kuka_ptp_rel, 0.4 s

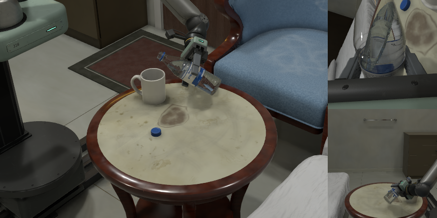R joints -63 84 -29 62 -36 70 14, 577 293 657, 50 -79 -36, -57 2 -82, 60. Torso joints 418. Camera 1498 -808 1545, -56 60 -57, 75 66 -4

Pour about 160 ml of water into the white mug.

PTP_REL {A1 -0.83, A2 0.87, A3 -0.28, A4 0.65, A5 0.24, A6 -1.20, A7 3.38}
GRIP(50.5)
